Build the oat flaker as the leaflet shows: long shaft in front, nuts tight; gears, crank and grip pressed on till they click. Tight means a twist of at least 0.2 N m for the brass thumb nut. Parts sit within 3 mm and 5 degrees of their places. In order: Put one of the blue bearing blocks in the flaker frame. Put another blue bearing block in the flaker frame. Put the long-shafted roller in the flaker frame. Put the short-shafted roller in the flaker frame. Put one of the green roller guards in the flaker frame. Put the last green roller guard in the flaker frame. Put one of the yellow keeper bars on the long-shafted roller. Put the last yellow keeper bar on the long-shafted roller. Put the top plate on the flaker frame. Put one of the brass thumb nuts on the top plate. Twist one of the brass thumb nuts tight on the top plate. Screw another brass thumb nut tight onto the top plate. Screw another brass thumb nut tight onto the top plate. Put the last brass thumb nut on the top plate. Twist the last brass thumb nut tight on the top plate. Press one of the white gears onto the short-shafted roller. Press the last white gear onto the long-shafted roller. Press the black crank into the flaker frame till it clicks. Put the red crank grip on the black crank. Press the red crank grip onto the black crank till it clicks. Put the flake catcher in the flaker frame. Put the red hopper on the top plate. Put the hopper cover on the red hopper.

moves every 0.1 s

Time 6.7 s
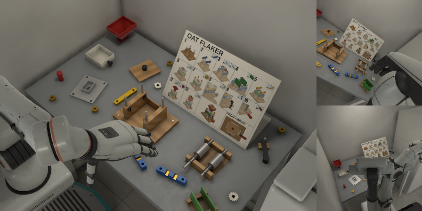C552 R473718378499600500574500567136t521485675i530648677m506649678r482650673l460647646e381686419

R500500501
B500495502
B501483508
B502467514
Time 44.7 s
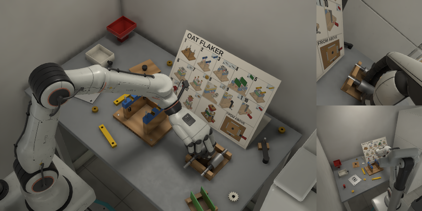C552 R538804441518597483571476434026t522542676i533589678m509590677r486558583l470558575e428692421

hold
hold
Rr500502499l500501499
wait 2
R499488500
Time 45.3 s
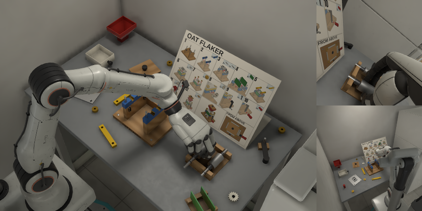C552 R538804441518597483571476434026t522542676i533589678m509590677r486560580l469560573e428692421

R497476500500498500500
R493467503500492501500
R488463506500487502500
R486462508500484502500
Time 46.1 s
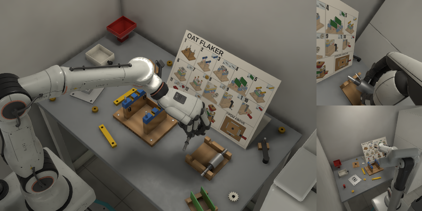C552 R529777447517598490592480466026t522542676i533589678m509589677r486560580l469560573e404685405

R484463509500481503500
R483465510501481503500
R481469511501482503500
R478477514500482503500
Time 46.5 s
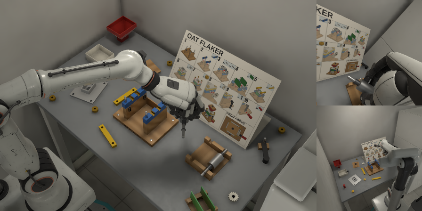C552 R521763452516599494598484493026t522542676i533589678m509589677r486560580l469560573e392686398

R475484517500482503500
R472490519501482503500
R470495521501481503500
R468500521501481504500
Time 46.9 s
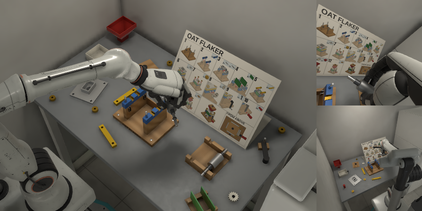C552 R507759461513599498596488525026t522542676i533589678m509589677r486560580l469560573e384687392

R469504521501481504500
R471508521501481504500
R471512520501481504500
R473517519501482504500
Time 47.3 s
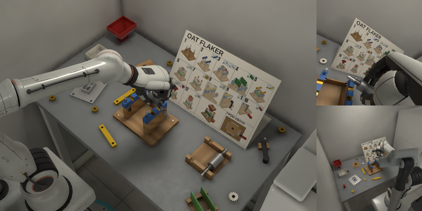C552 R494764470509600500586492551026t522542676i533589678m509589677r486560580l469560573e380689389

R474520519501482504500
R475522518501482504500
R477523516501483504500
R483523512501487503500
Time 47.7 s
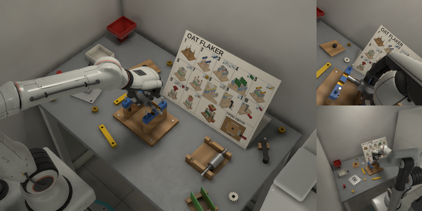C552 R484773477504600501570496571026t522542676i533589678m509589677r486560580l469560573e380689388

R489521508501492502500
R495512504501496502500
hold
hold
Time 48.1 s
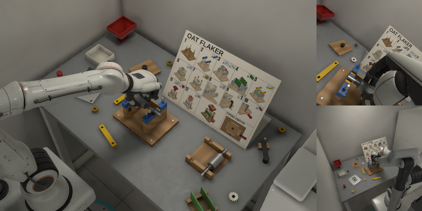C552 R482778478502600502566497575026t522542676i533589678m509590677r486560580l469560573e381688390

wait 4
R500499500
hold
hold
hold
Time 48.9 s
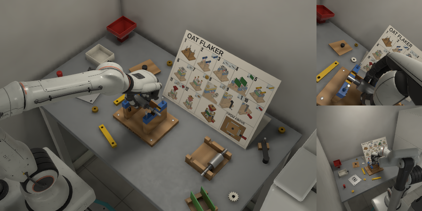C552 R482778479502600502567497575026t522542676i533589678m509590677r486560580l469560573e382688390

R500500499
R501502499m499488495r499501499
R501503499500500499500
R501504499
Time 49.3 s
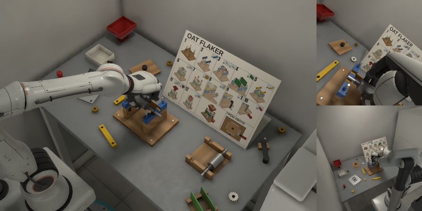C552 R482780478503600502567496575026t521542676i533589678m508590677r485561579l469560572e382688390

R500504499
R500504499500501500500
R500504500
R500504500
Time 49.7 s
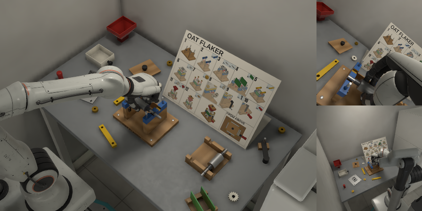C552 R482783478503600502567496574026t521542676i533589678m508590677r485561579l469560572e383688390

R500504500
R500504499
R500502499
R500500499
R500498499
hold
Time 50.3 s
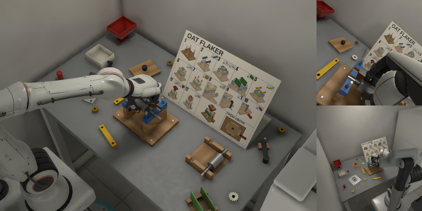C552 R482784478503600502567496574026t521542676i533589678m508590677r485561579l469560572e383687391

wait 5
R501499499
hold
R500499499
R499499500
hold
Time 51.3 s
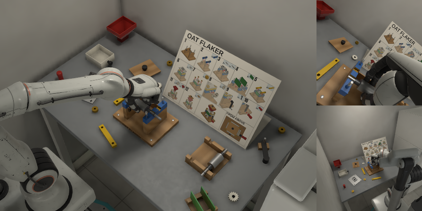C552 R482784478503600502567496574026t521542676i533589678m508590677r485561579l469560572e383687391

hold
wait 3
R501499499t501517495i499491497m500493497
Rt500502500i500499500m500499500
Rt500499500i500501500m500501500
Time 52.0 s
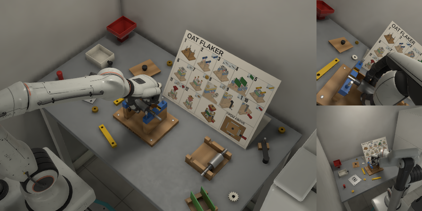C552 R482785478503600502567496574027t521541677i534590678m509590678r485561579l469560572e383687391

Rt500499500i500502500m500502500
Rt500499500i500502500m500502500
Rt500498500i500502500m500503500
Rt500494500i500507500m500506500r500499502l500499502
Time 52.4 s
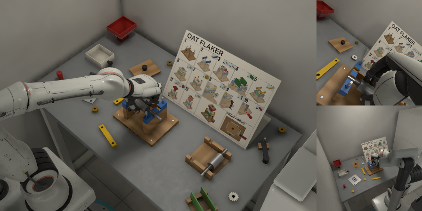C552 R482784478503600502567496574033t521539677i534593679m509594678r485561579l468560572e383687391

Rr501497509l501497507
Rt500497500r500499507l501498505
Rr500499504l501498507
Rr500500503l500500504
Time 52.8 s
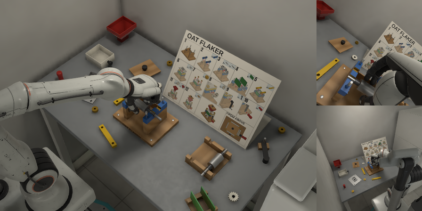C552 R482784478503600502567496574043t521534677i534599679m509598678r486559587l469557579e383687391

Rl500500502
Rr500500503l501500502
Rr500500503
Rr500500503
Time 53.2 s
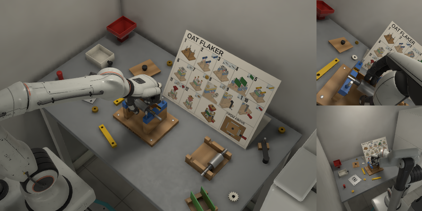C552 R482784478503600502567496574043t521534677i534599679m509598678r486558591l469556583e383687391

R500495499r500500503l501499501
R499485499r500499502l501499501
R504475496500503500500t500499500m500501500
R513470490500509500500l500500501
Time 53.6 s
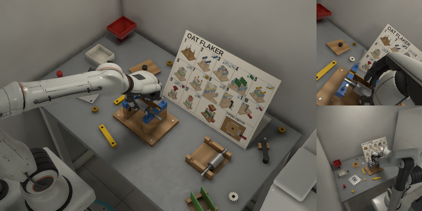C552 R484777477503600502570496572043t521534677i534599679m509598678r486557593l470556584e381688390

R521469484500514501500
R526469481499517501500
R528471479499519501500
R529474479499519500500
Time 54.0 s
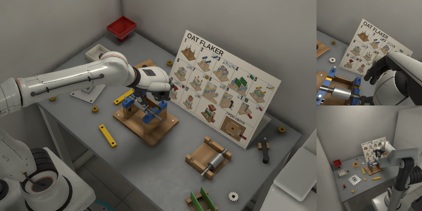C552 R495764469502600502586497551044t521534677i534599679m509599678r486557594l470556585e381688391

R530477478499519500500
R531480477499519500500
R533485476499519500500
R535490475499519500500
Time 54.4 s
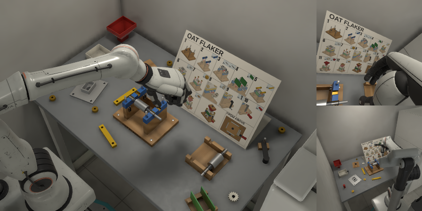C552 R509756459501600502597498525044t521533677i534599679m509599678r486557594l470556585e385687395

R536494474499518500500
R537497473499519500500
R536502474499519499500
R534508475498519499500
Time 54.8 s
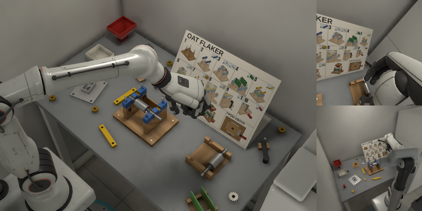C552 R524756448501600501600499497044t521534677i534599679m509599678r486557594l470556585e394685400

R531514477498519500500
R528522480499519500500
R525530481499519500500
R523535483499519500500
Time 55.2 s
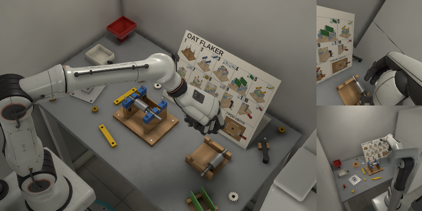C552 R536766440500600500595500469044t521533677i534599679m509599678r486557594l470556585e406686405

R522537484499519499500
R522538484499519499500
R521538484499518500500
R521538484499518500500
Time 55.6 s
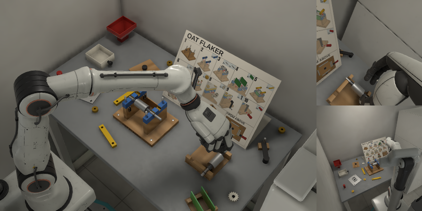C552 R546782433500600500583500444044t521533677i534599679m509599678r486557594l470556585e420688410

R518535487499516500500
R512530492500511500500
R506522495500506499500
R501511497499502499500
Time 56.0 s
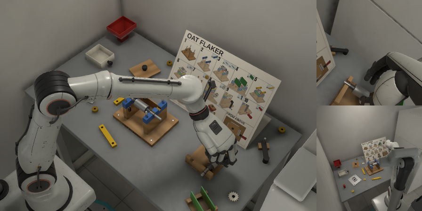C552 R550793430499600500574501433044t521533677i534599679m509599678r486557594l470556585e431692414

R499501499
hold
R499499500500500500500
R499503500
R499511499
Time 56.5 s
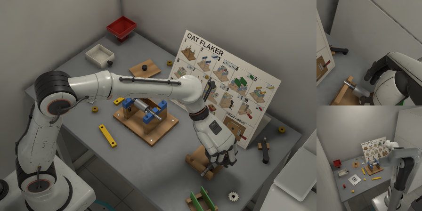C552 R551794430500600500574500432044t521533677i534599679m509599678r486557594l470556585e432693414

R498517499
R499518499
R499516500
R499514500
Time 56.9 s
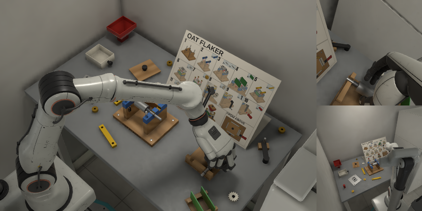C552 R550802429499600500574500432044t521533677i534599679m509599678r486557594l470556585e434694415

R499510500
R499504500
hold
hold
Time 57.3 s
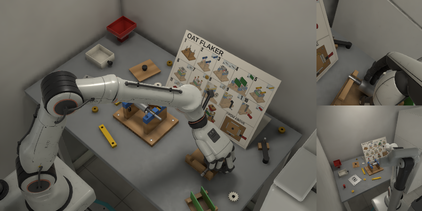C552 R550805430500600500574500432044t521533677i534599679m509599678r486557594l470556585e435694416

R499499499t500506500i500493500m500495500
hold
Rt500506500i500493500m500495500
Rt500505500i500493500m500495500
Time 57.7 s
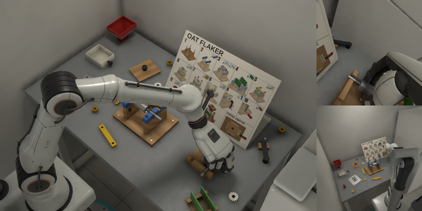C552 R550805429500600500574500432031t521540677i534591679m509593678r486557594l470556585e435694416

Rt500505500i500493500m500495500
Rt500500499i500498499m500495500
Rt500505498i499494498m500498499
Rt501517495i498489496m500494497r500500497l501500497
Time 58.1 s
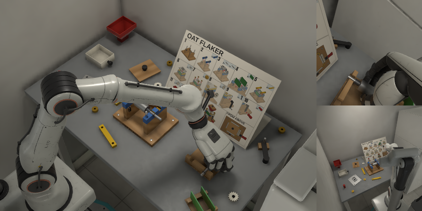C552 R550805429500600500574500432028t521540676i534589679m509590678r486557594l470556585e435694416

Rt502527492i498484495m500489495r500500496
Rt503531490i497482494m500487494r500500496l501501496
Rr500500496l501501496
Rr500500496
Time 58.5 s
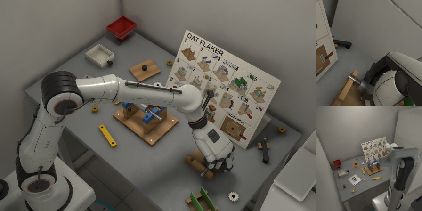C552 R550805429500600500573500432026t521542676i534589678m509589677r486557589l470557580e435694416

Rr500501496l501501497
Rr500501496l500501497
hold
Rr499501496l500501497
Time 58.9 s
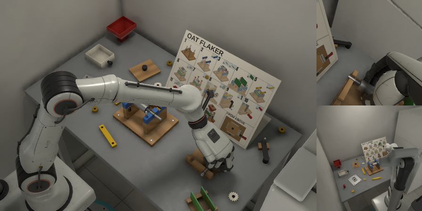C552 R550805429500600500574500432026t521542676i534589678m509589677r486558584l470558576e435694416

hold
Rr499501497l500501497
hold
R499498500r500502498
R499497500
hold
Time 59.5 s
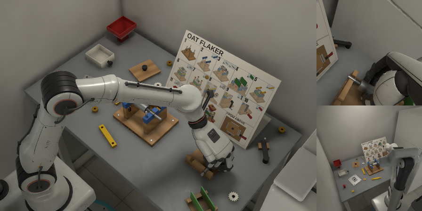C552 R550805429500600500574500432026t521542676i534589678m509589677r486560580l469559573e435694416

hold
R499487500
R499475500500499501500
R500464500500495504500
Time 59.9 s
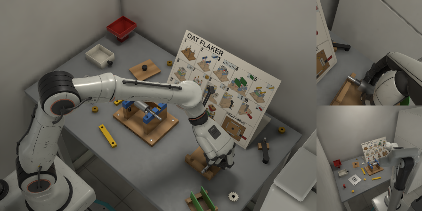C552 R550798430498600499574501433026t521542676i534589678m509589677r486560580l469559572e434693415

R500456499500490507500
R501450499500487509500
R501449500500486511500
R499452502500485512500
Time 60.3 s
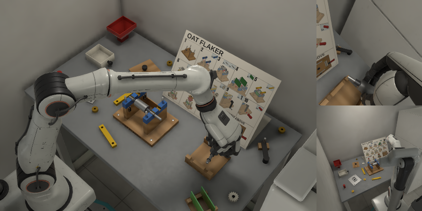C552 R550778430484599497585512448026t521542676i534589678m509589677r486560580l469559572e432692413

R497456505500485511500
R492462509500485511500
R488468513500485511500
R482476518500485511500
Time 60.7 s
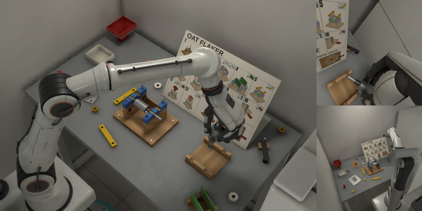C552 R546763434470595491591526468026t521542676i534589678m509589677r486560580l469559572e434693413

R477482523500485512500
R473490528500486512500
R470495531500486512500
R466498533500485511500
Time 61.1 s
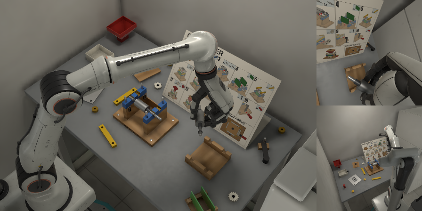C552 R533759446457588482590542488026t521542676i534589678m509589677r486560580l469559572e435694416

R465499534500485511500
R464500534499486512500
R465501534499486512500
R465501534500486512500
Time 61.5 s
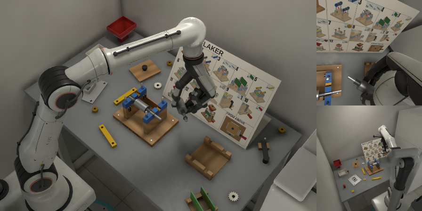C552 R517759460448580470583556507026t521542676i534589678m509590677r486560580l469559572e433694420

R464500535500486512500t504530491r499501499
R464500535500486512500
R465501534500486512500
R464501534500486512500
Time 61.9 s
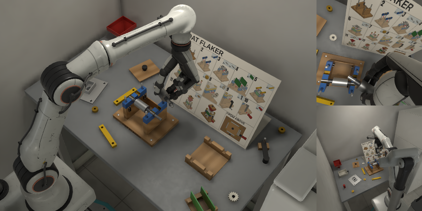C552 R503759473444572459571568521025t521543676i534589678m509590677r485561579l469559572e434696427

R465502533500486512500
R469508529500486512500
R476517524500486512500
R486530514500487512500
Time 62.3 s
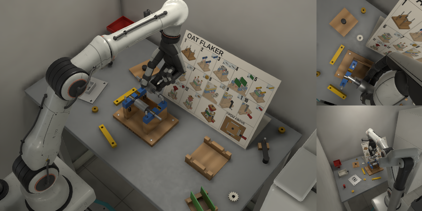C552 R490763485443562446552578534025t521543676i534589679m509590677r485561579l469559572e435700434

R494539507500488511500
R499537502500491508500
R499528500500495504500
R499515499501498501500
